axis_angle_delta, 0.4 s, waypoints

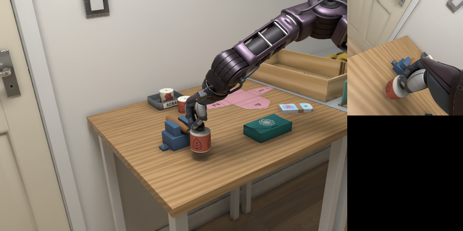R 539 81 97, 1 1 -100, 100 -9 1, 0, tips 22 43 97, 18 47 104, 2 54 105, -11 47 102, -24 48 92. Base. Camera 8 613 476, 69 -59 -41, -67 -74 -7

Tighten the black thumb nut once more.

position: -0.1 -0.1 0.1; rotation: -0.28 0.09 -0.96 0.1; thumb: -0.5 1.2 -0.6; index: -0.1 -1.6 -0.6; middle: 0.2 -1.3 -0.5; ring: 0.1 -0.4 -0.1; little: 0.0 -0.3 0.0
base: 0.0 0.0 0.0
